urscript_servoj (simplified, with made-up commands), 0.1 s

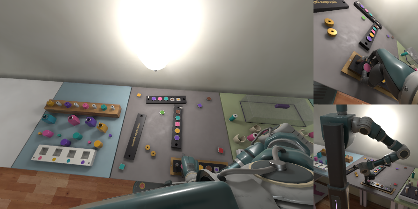R joints 29 52 -123 127 -28 -92 129, 169 -160 19, 0 0 -100, 97 -25 0, 14, tips 17 27 106, 17 67 108, 6 45 62, -10 43 56, -22 42 51. Torso joints 825. Base. Camera 119 -16 752, 52 -9 -85, -17 -99 0
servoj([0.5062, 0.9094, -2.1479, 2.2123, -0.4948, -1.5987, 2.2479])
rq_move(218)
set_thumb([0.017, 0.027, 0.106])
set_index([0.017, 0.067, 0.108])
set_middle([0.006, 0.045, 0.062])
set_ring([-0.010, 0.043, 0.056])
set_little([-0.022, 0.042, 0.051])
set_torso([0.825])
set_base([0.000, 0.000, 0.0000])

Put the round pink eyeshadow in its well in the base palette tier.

servoj([0.5016, 0.9060, -2.1457, 2.1995, -0.4959, -1.5913, 2.2530])
rq_move(215)
set_thumb([0.017, 0.026, 0.106])
set_index([0.017, 0.068, 0.108])
set_ring([-0.010, 0.044, 0.055])
set_little([-0.021, 0.042, 0.051])
